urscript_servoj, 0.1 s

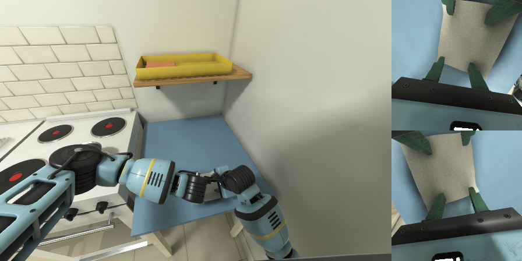R joints 26 7 -23 115 11 -91 -75, 454 -109 830, 42 22 -88, 87 17 46, 52. L joints 93 10 -109 103 42 -77 25, 439 -15 831, 46 -3 -89, -88 -15 -45, 53. Torso joints 471. Base. Head -3 40. Camera 154 -4 1400, 76 -4 -64, -5 -100 0
servoj([0.4576, 0.1205, -0.4021, 2.0085, 0.1909, -1.5939, -1.3116]) # right
rq_move(134) # right
servoj([1.6243, 0.1732, -1.9105, 1.7947, 0.7281, -1.3446, 0.4285]) # left
rq_move(133) # left
set_torso([0.471])
set_base([0.000, 0.000, 0.0000])
set_head([-0.0482, 0.7003])

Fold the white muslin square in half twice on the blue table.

servoj([0.3739, 0.1547, -0.4135, 2.0966, 0.1576, -1.5309, -1.3037]) # right
rq_move(125) # right
servoj([1.6092, 0.1456, -1.9408, 1.8522, 0.6440, -1.4255, 0.5117]) # left
rq_move(123) # left
set_base([0.000, 0.000, -0.0001])
